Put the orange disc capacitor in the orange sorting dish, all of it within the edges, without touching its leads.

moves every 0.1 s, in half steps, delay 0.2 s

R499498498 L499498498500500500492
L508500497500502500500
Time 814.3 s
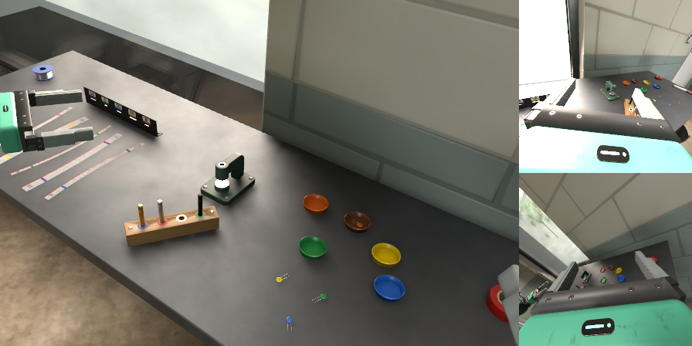C538 R571584314516507598589543483110e537640194 L435608424591506541541504409110e297595373

L520502497501504502500
L529502498499504504500
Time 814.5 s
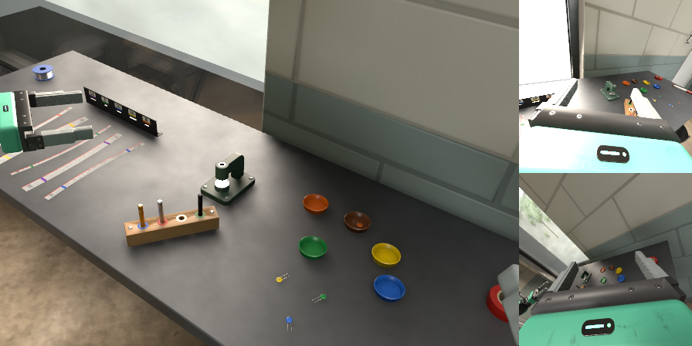C538 R571584314516507598589543482110e537640194 L436608424591506540540504408102e297595374

L533504498499506504491
L533504498501506504500e525510529
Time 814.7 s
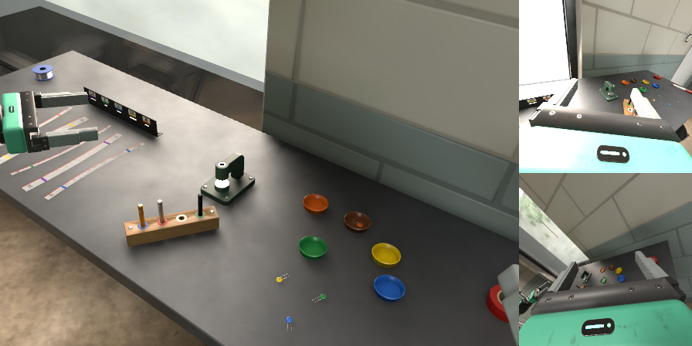C538 R571584314516508598589543482110e537640194 L439608424592508539538505408102e300593377

L535504496499506504500e527514528
L533504497499508504500e527506528
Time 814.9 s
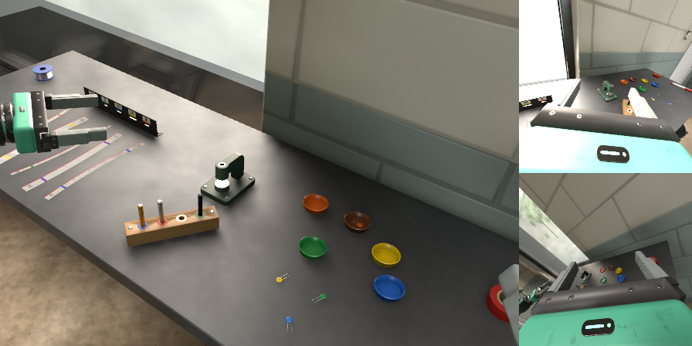C538 R571584314516508598589543482110e537640194 L444609424593509536536506407093e302594381

L533504497499508504500e527504528
L535504496499506504500
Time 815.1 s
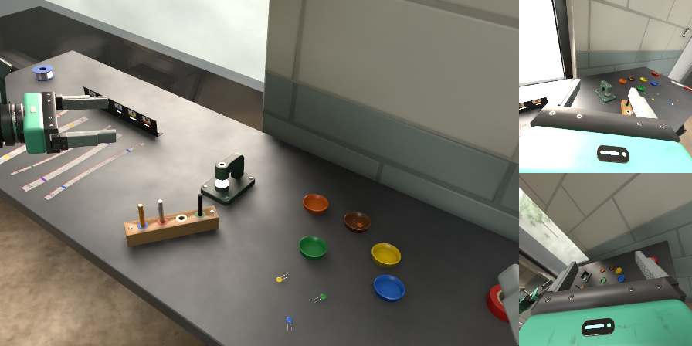C538 R571584314516508598589543482110e537640194 L447610424593511534534506406093e305595384

L539504496499508504492
L549508495500512506500
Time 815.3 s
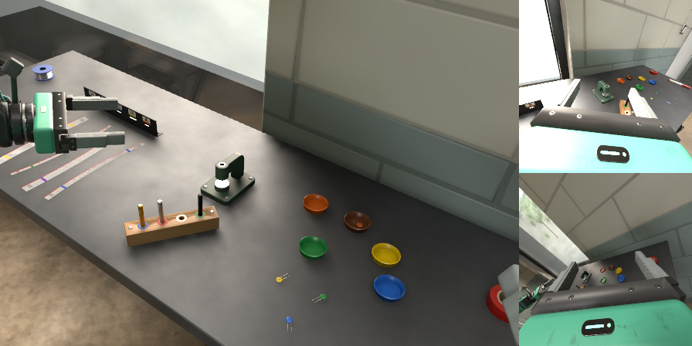C538 R571584314516508598589543482110e537640194 L451610424594512532531506405093e308596387

L558510496501514508500e552500545
L563510496501514508492
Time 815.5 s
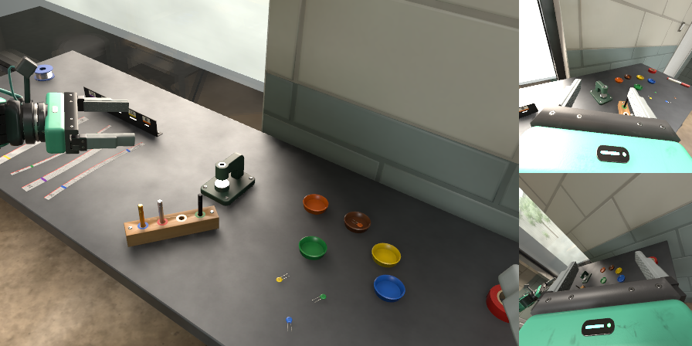C538 R571584314516508598589543482110e537640194 L456611424595515528527507404085e313595391

L568512494499516509500
L574512492500516511500
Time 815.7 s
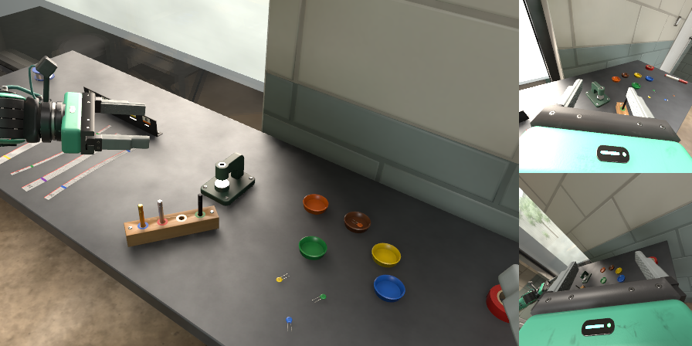C538 R571584314516508598589543482110e537640194 L463613424596517523522508403077e319595396

L576514494500518513492e584450557
L576516494498520513500e590430555
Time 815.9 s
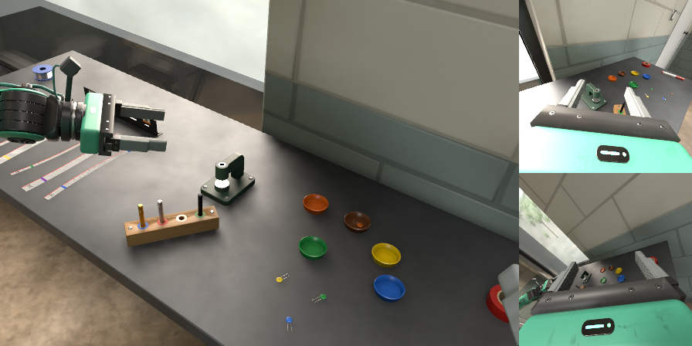C538 R571584314516508598589543482110e537640194 L474615423596522515513508401070e327591402

L578516493498520513500e599410551
L582516492500520513492e618388544
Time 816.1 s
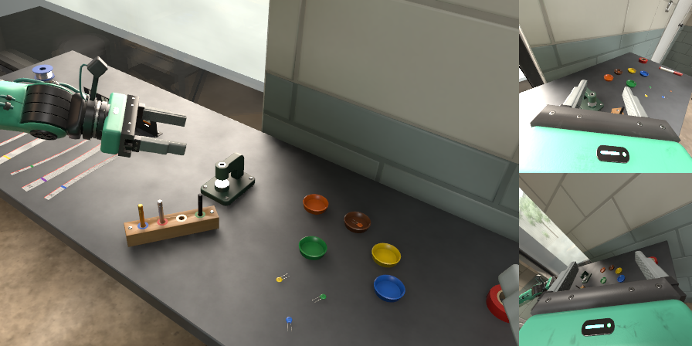C538 R571584314516508598589543482110e537640194 L480616423596526509507508401069e336584408

L588520491501522515500
L595524491500524517492
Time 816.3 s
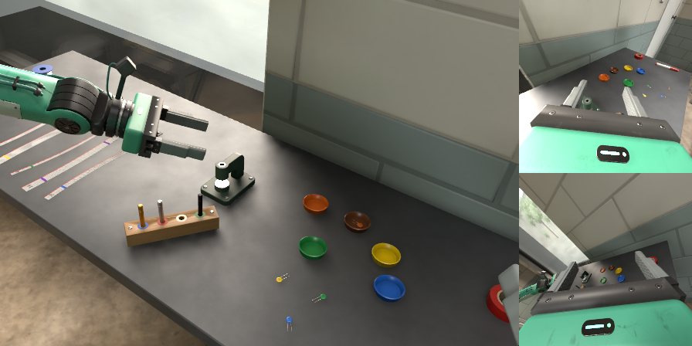C538 R571584314516508598589543482110e537640194 L492619422595531500497508400061e349573413

L597524492500524517500
L597528491500524517491e668432488
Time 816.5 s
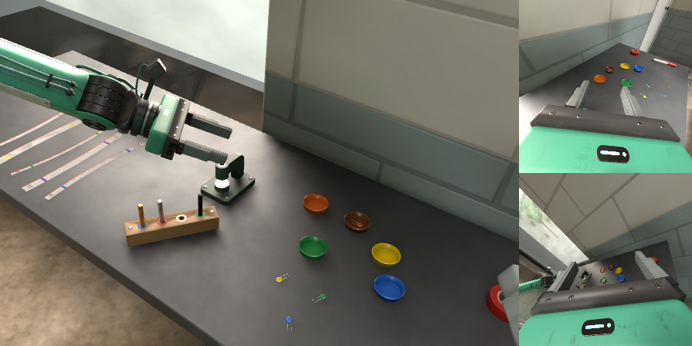C538 R571584314516508598589543482110e538641194 L500621422593535493489508401053e366559416

L597530491500524517500e655472482
L595534487499522515492e639506479
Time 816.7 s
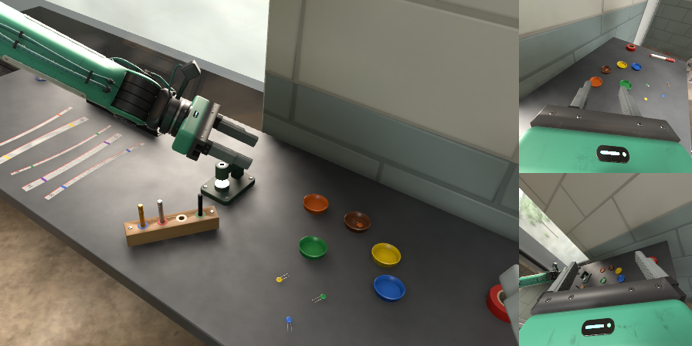C538 R571584314516507598589543482110e537640194 L514625421589543482477506403044e385551414

R496498499 L595538485499522515500e630530476
L595540485500522513492e622550473
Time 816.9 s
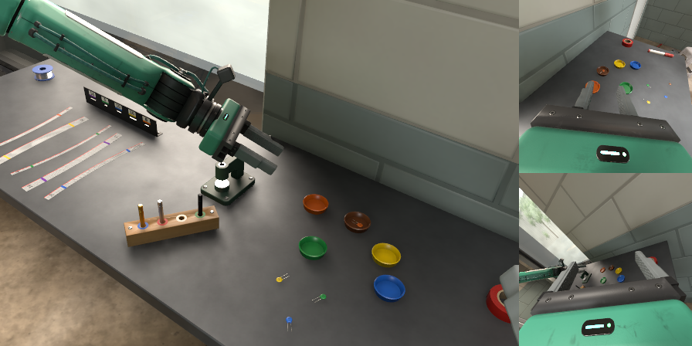C538 R571584314516507598589543482110e537640194 L524629419584548474468504405036e400551412

L592544484500520513500e612570470
L582546481500516511500e597582469
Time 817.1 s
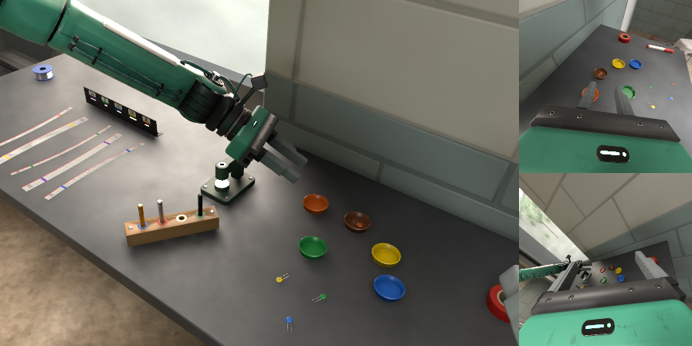C538 R571584314516508598589543482110e537640194 L535633418579552467460503408028e413556409

L570544481500510506500e578582469
L556540484499506503500e559578470
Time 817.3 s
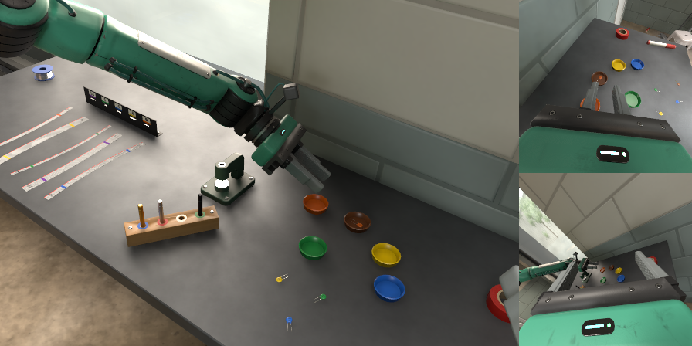C538 R571584314516508598589543482110e537640194 L542637416575555463456501410028e424564406

L539536486e542566476
L524528489e524552483
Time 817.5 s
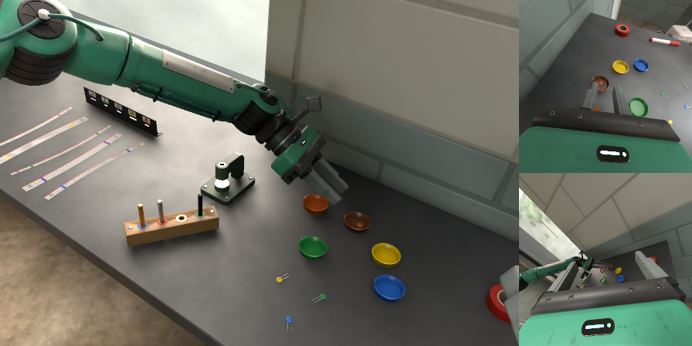C538 R571584314516508598589543482110e537640194 L549642414573556461453500412028e431572403

L514518493e513538489
L508506497e509520490
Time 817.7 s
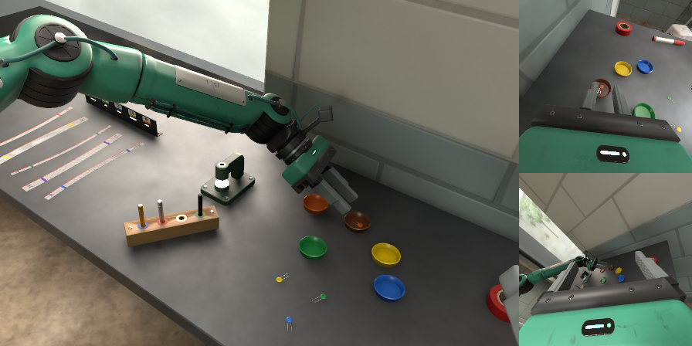C538 R571584314516507598589543482110e537640194 L553646413573556461453499412028e433578401

Le506512494
hold
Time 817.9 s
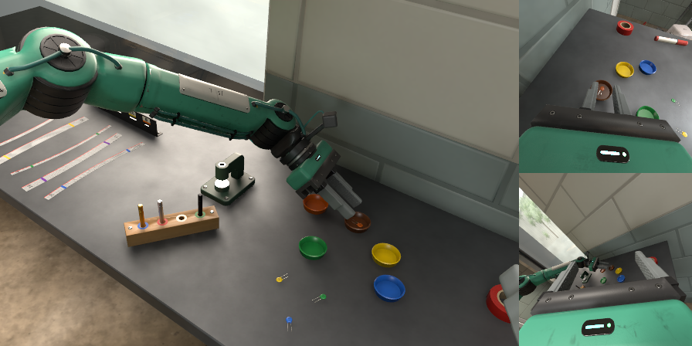C538 R571584314516507598589543482110e537640194 L553647413573556461453500412028e434580400

hold
hold
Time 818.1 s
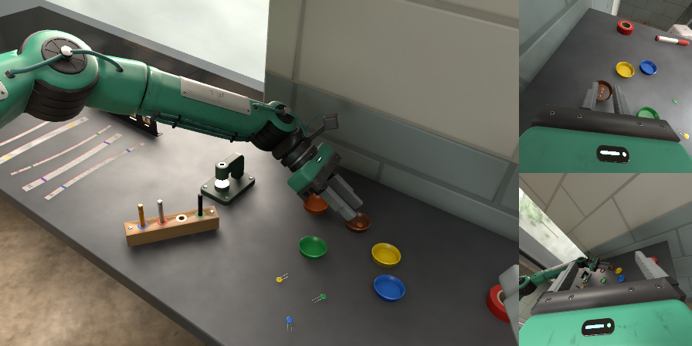C538 R571584314516507598589543482110e537640194 L554647413573556461453500412028e434580400

R497498499
L496496499
L493494498
hold
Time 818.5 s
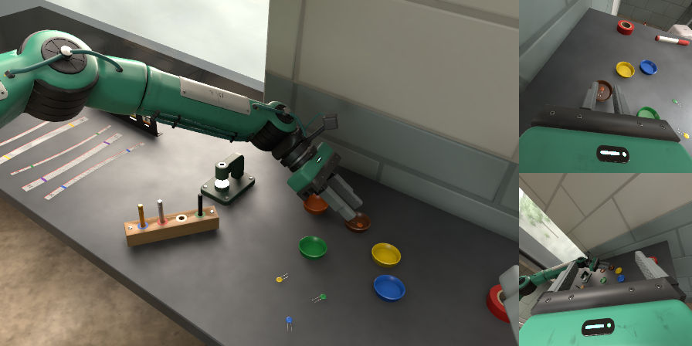C538 R571584314516507598589543482110e537640194 L554647413573556461453500412028e434580400

hold
hold
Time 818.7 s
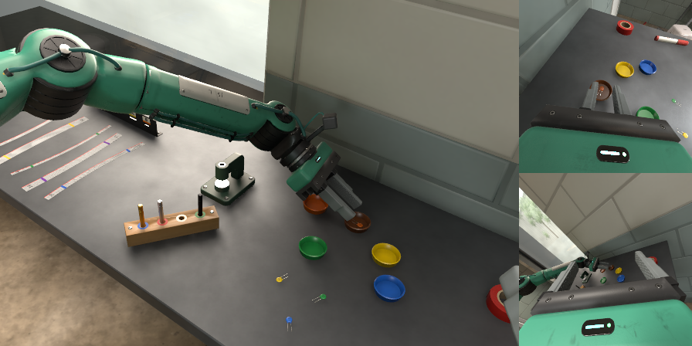C538 R571584314516507598589543482110e537640194 L553646413573556461453500412028e434579401

hold
L497498499
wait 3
L500500500500500500485
L504504501500502500500
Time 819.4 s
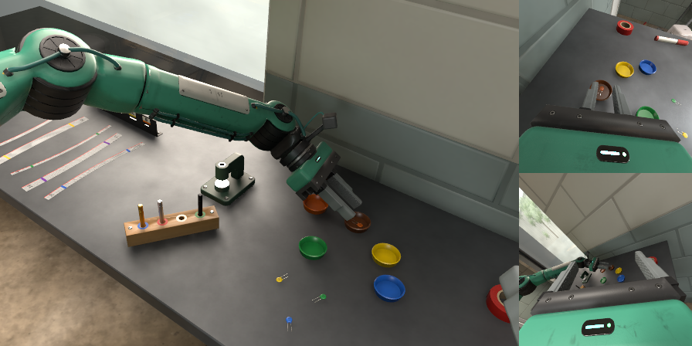C538 R571584314516507598589543482110e537640194 L553647413573556461453500412028e434579401

L508508499499504498500
L511510494499504498500
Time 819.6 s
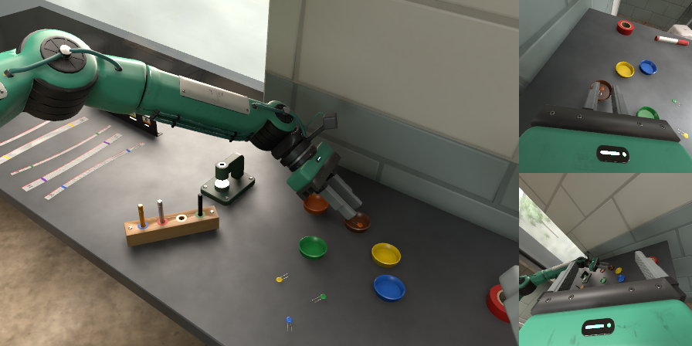C538 R571584314516507598589543482110e537640194 L554647413573556461453500412013e435580400

L511512494499504498500
L511512494
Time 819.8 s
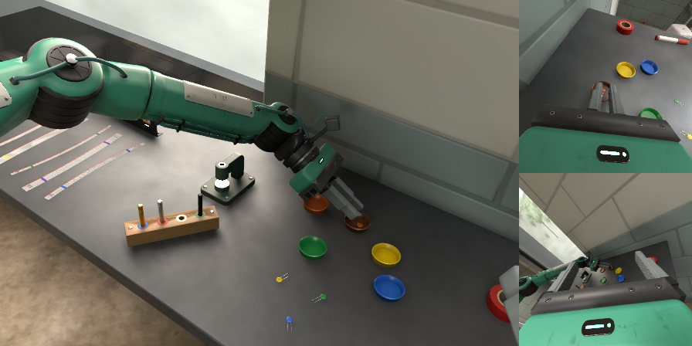C538 R571584314516507598589543482110e537640194 L556649413573555459451500413013e437583398

L507512495
L505510496
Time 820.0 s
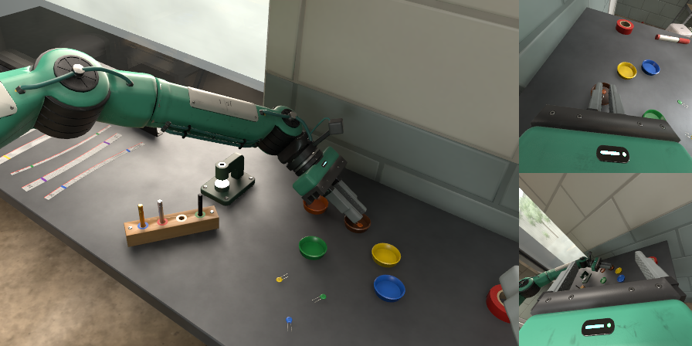C538 R571584314516507598589543482110e537640194 L557650412572555458450500413013e439586396

L501508496
L499506498
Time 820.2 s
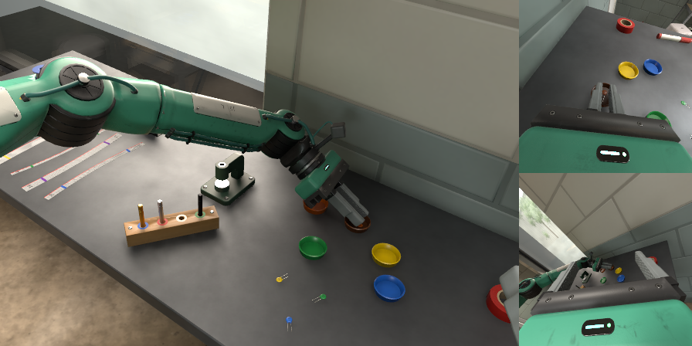C538 R571584314516507598589543482110e537640194 L558652412573555458450500413013e440588395

L497504499
hold
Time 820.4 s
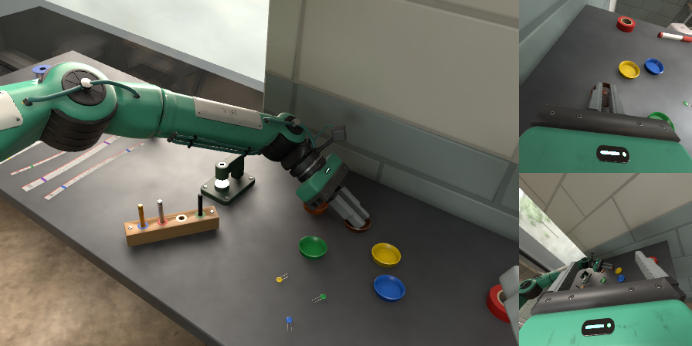C538 R571584314516507598589543482110e537640194 L558653412573555458450500413013e441589394

L497500499
L497502499
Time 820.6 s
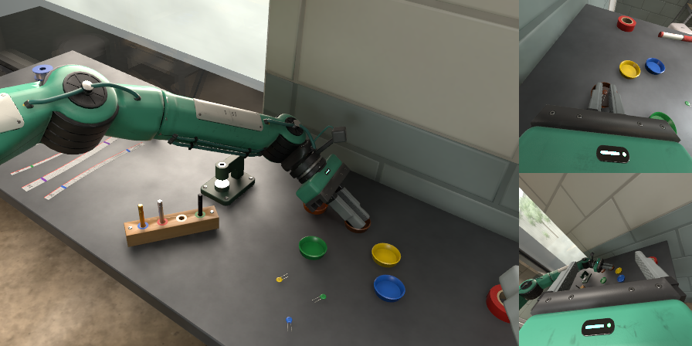C538 R571584314516507598589543482110e537640194 L558653412573555458450500413013e441589394

hold
hold
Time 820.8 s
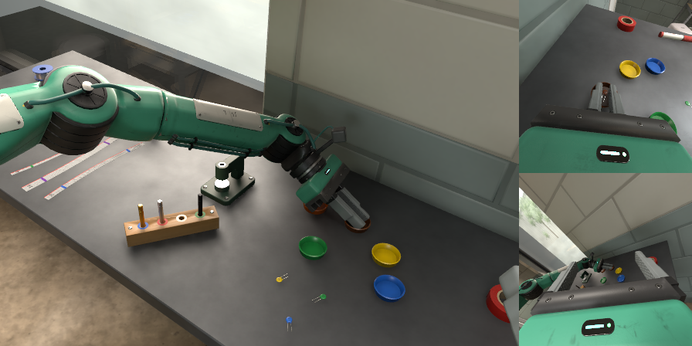C538 R571584314516507598589543482110e537640194 L558653412573554458450500413013e441589394

L497502497500500500496
hold
L497502497501500502497
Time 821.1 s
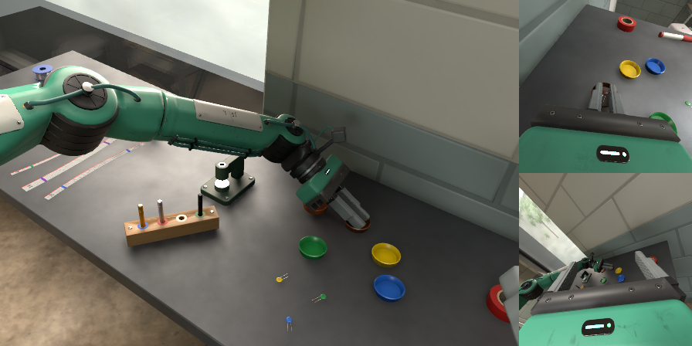C538 R571584314516507598589543482110e537640194 L558653412573554458450500413012e441589394

hold
hold
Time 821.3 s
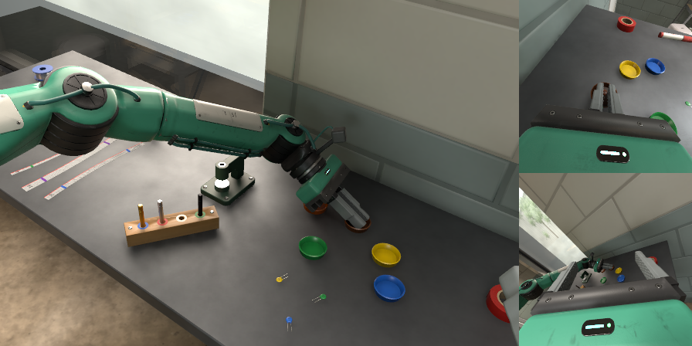C538 R571584314516507598589543482110e537640194 L558653412573554458450500413010e441589394

hold
L495490498
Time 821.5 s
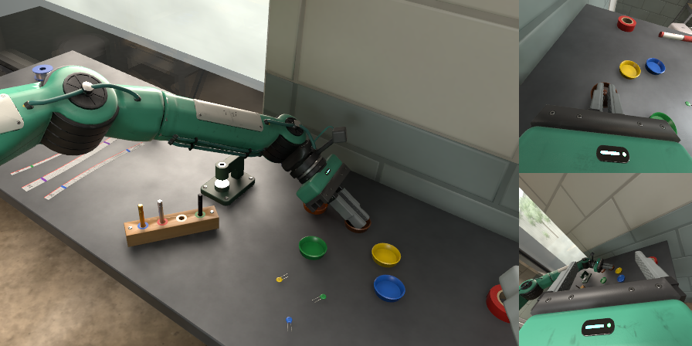C538 R571584314516507598589543482110e537640194 L558653412573555458450500413009e441589394

L496478499500500500500
L492468503502492499500
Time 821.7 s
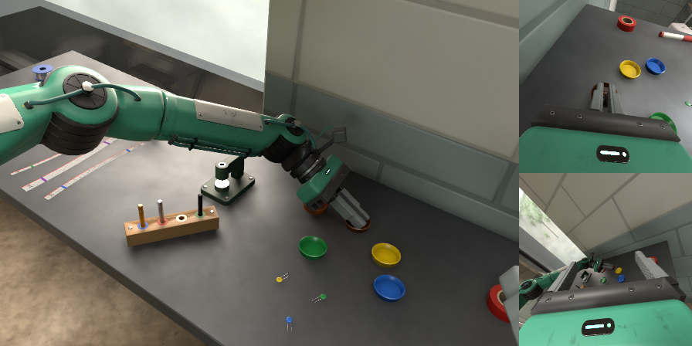C538 R571584314516507598589543482110e537640194 L558653412572555458450500413009e441589394

L486468503500480500500
L479470506500470500500
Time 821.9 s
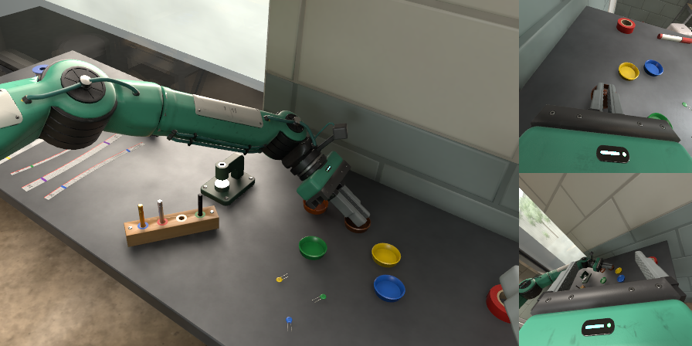C538 R571584314516507598589543482110e537640194 L558649412574555462454500411009e439585397

L474476510500466500500
L470482511500464500500
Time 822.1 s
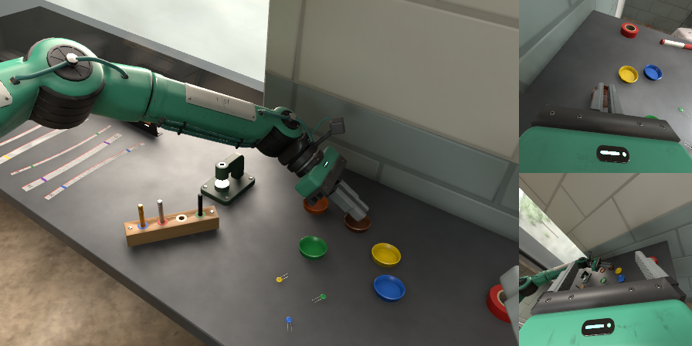C538 R571584314516507598589543483110e537640194 L556647413578555469462500407009e433579401

L468488512500462500500
L468490512500462500500
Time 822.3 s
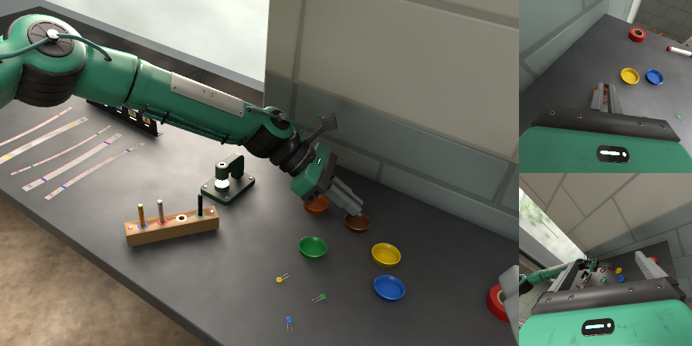C538 R571584314516507598589543483110e537640194 L553645414581555479475500403009e428573404

L470492511500464500500
L471496513500464500500
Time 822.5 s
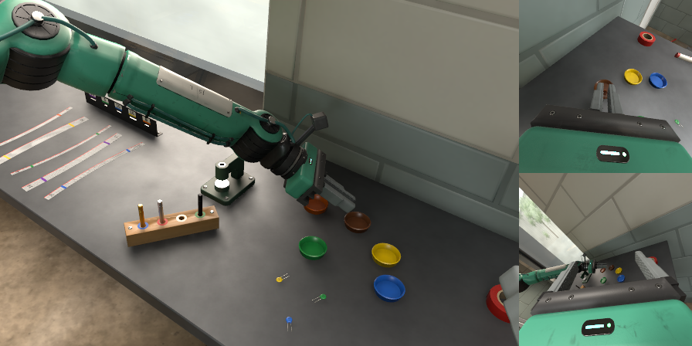C538 R571584314516507598589543483110e537640194 L550644415583555491490500401009e424569406

L472498512501462502500
L471498513501462502500
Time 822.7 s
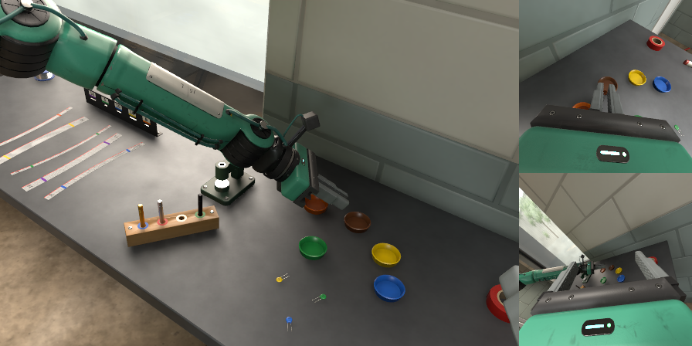C538 R571584314516507598589543483110e537640194 L547643416584554503504500400009e422565407

L471498513502462499500e501480496
L469500513500462500500e501492497
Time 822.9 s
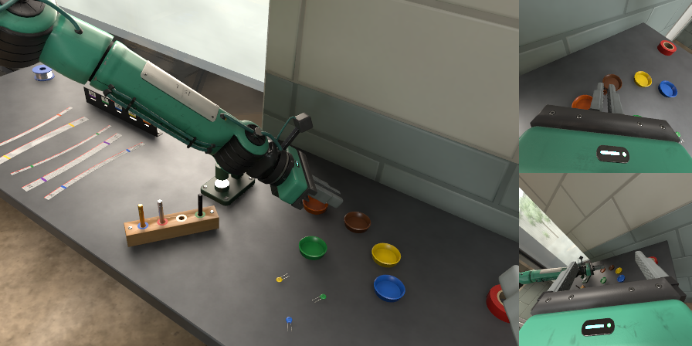C538 R571584314516507598589543483110e537640194 L544643418582555515518500402009e422561406

L469502513500462500500e498502501
L471502515500466500500e496516506
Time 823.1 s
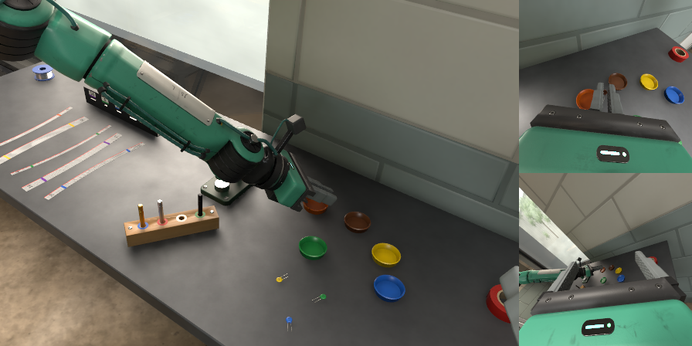C538 R571584314516507598589543482110e537641194 L541644419579555527532500405009e421560406

L475506513501474502500e492522507
L481506511500480500500e496526506
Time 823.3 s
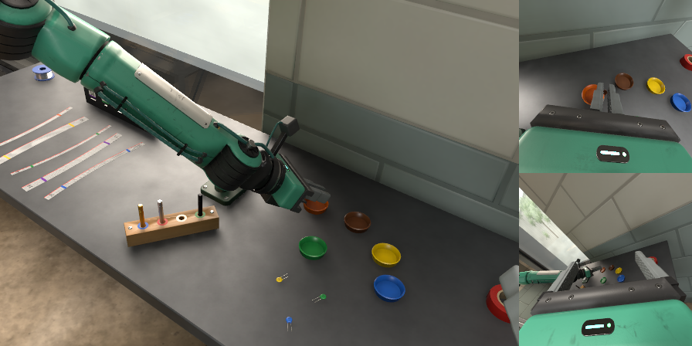C538 R571584314516507598589543482110e537640194 L538644421575555537544500410009e420561407

L486508507500484500500e501526504
L492506507500490500500
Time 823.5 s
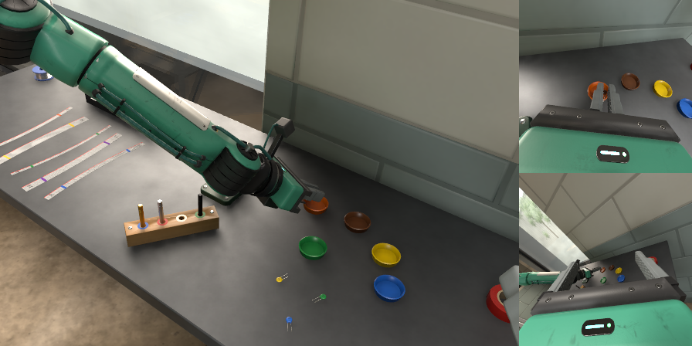C538 R571584314516507598589543482110e537641194 L536645422572555543551500414009e419564408

L496504508502496499500
L499504503
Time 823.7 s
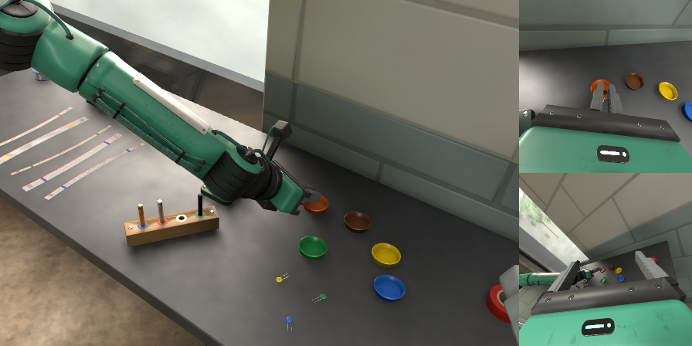C538 R571584314516507598589543482110e537640194 L535646423570555546555500416009e419565408

hold
L497498499
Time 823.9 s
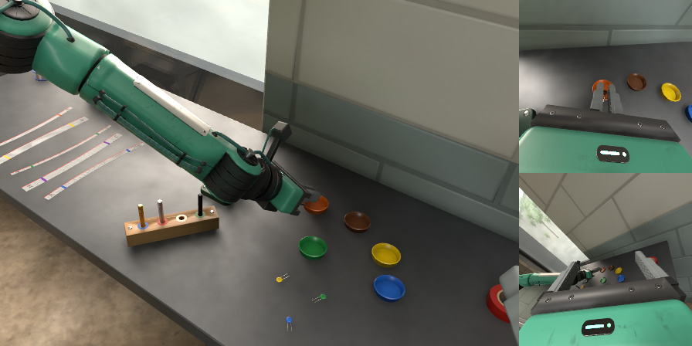C538 R571584314516507598589543482110e537640194 L536647424570554547555501417009e420566408

hold
L498498501
L503504503
L509510507
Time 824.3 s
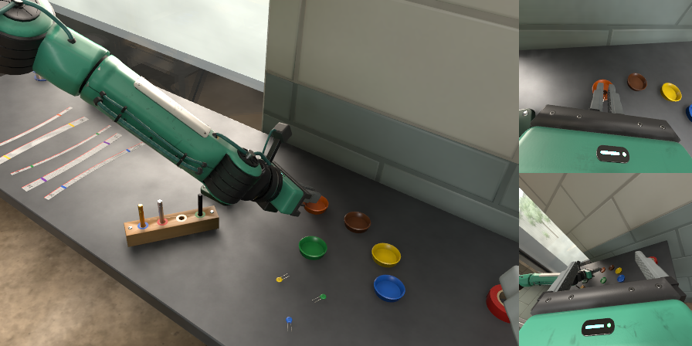C538 R571584314516507598589543482110e537640194 L536647424570554546555501417009e420566408

L512514510
L514516510
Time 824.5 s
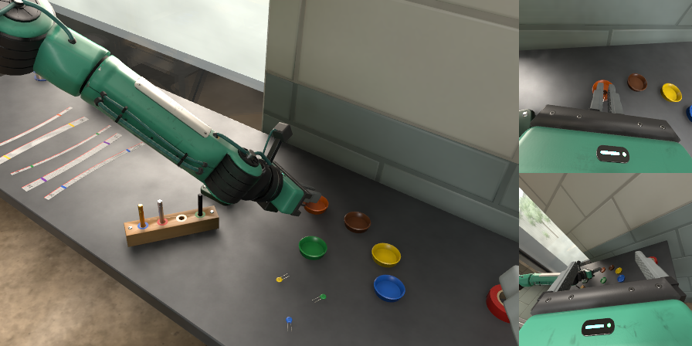C538 R571584314516507598589543482110e537640194 L536648424570555546555501417009e421568408

L511516507
L506512506
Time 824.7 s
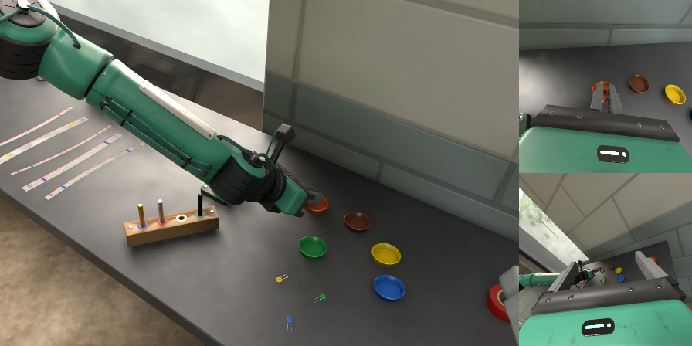C538 R571584314516507598589543482110e537640194 L538649426570555546555501417009e422569407

L501508504
L498504501
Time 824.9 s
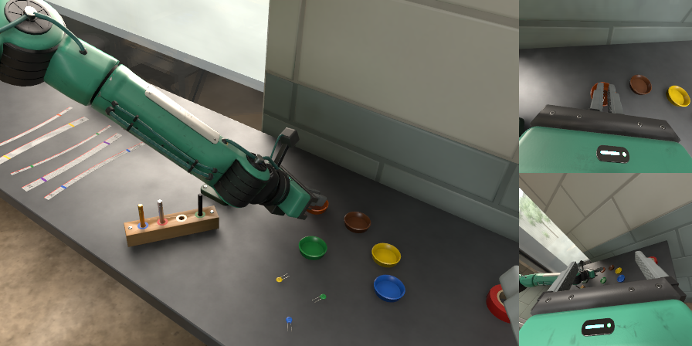C538 R571584314516507598589543482110e537640194 L540651426570555546555501417009e423571407

L497502499
L497500499500500500504
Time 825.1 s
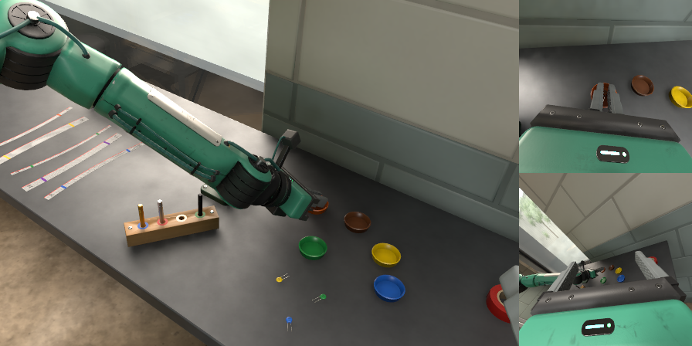C538 R571584314516507598589543482110e537640194 L540652427570555546555501417009e424572407

hold
hold
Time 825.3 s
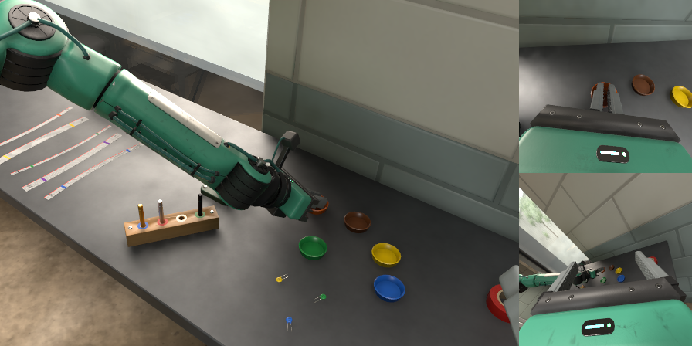C538 R571584314516507598589543482110e537640194 L540653427570555546555501417009e424572407

hold
hold
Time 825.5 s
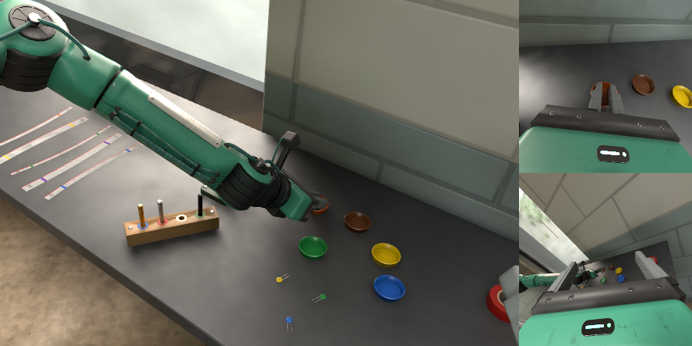C538 R571584314516507598589543482110e537640194 L540653427570555546555501417013e424572407

hold
L497490499
L492482496
L484470491
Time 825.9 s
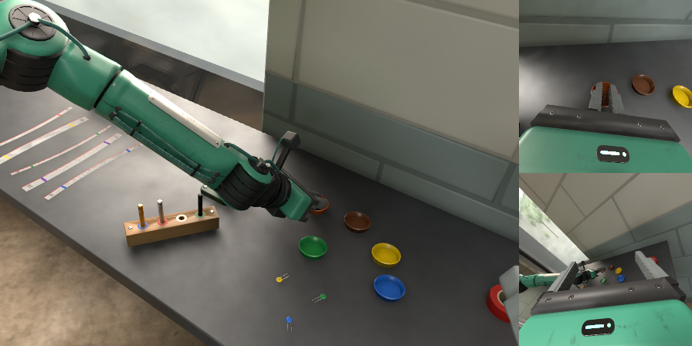C538 R571584314516507598589543482110e537640194 L540652427570555546555501417013e424571407

L473460484500500500540
L463450479499500498540
